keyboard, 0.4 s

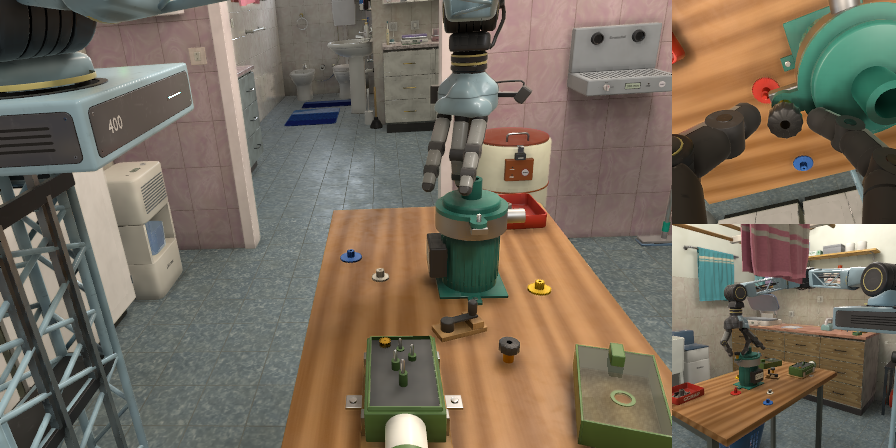R 214 300 907, 0 100 0, -45 0 -89, 37, tips 0 -31 175, 30 125 156, 0 29 178, -30 125 156. Base. Camera 488, -3 39 92, 100 7 0

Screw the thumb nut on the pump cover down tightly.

> d1 q2 x1
